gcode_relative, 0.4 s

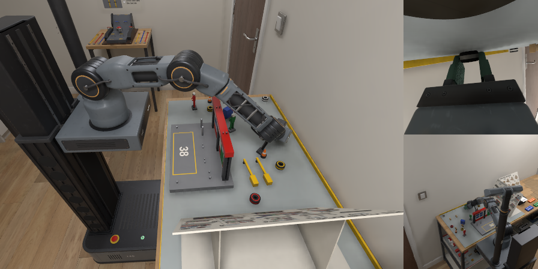R 740 -29 34, 54 58 -61, -73 68 0, 31. Base. Camera 375 -661 609, 4 74 -67, 100 -5 1

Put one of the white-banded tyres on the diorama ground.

G91 G1 X-28.1 Y-14.4 Z61.6 A0.0 B0.0 C0.0 S0.0
